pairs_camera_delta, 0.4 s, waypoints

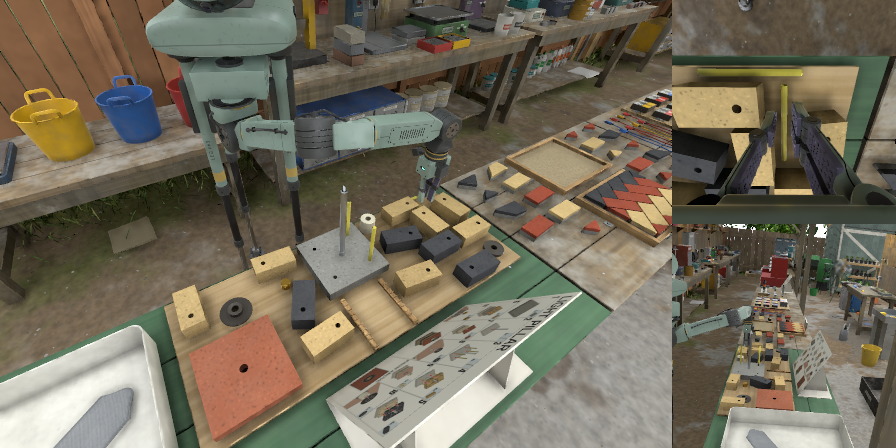R 288 -93 1010, -1 71 70, 85 -36 38, 19. Base. Camera 715, 1 -71 -70

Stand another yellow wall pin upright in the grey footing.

position x=+0 y=+28 z=+28 rotation rx=+0.1 ry=+0.0 rz=-0.1 | base forward=+0 left=+0 turn_left=+0.0
